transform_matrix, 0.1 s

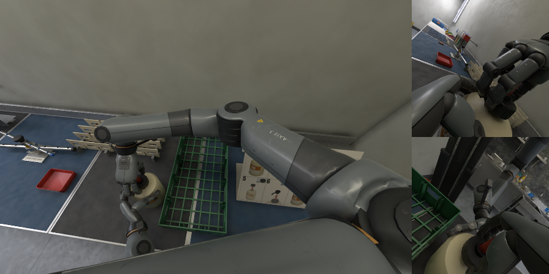R 375 198 1003, 0 2 -100, -98 21 0, 57, tips 17 10 124, 27 83 125, 6 83 125, -13 40 67. L 369 205 952, 88 -38 -28, -41 -91 -3, 96, tips 18 20 118, 28 -99 125, 6 -104 125, -17 -101 122. Base. Head -10 53. Camera 122 -11 1562, 59 -11 -80, -17 -98 0
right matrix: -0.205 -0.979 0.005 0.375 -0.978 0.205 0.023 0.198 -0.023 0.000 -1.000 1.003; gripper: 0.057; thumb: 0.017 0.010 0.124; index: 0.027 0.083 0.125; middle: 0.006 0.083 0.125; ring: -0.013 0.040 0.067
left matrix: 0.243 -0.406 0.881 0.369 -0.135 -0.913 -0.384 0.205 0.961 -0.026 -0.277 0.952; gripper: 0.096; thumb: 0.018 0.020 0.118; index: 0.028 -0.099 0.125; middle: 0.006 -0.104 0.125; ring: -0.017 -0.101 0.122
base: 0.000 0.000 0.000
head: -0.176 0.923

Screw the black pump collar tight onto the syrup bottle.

right matrix: -0.208 -0.978 0.009 0.376 -0.978 0.208 0.017 0.196 -0.019 -0.005 -1.000 1.003; gripper: 0.056; index: 0.027 0.082 0.125; ring: -0.013 0.040 0.066
left matrix: 0.243 -0.406 0.881 0.369 -0.137 -0.913 -0.383 0.204 0.960 -0.028 -0.277 0.951; gripper: 0.090; thumb: 0.015 0.012 0.120; index: 0.029 -0.091 0.127; middle: 0.006 -0.093 0.126; ring: -0.018 -0.098 0.122
head: -0.174 0.922
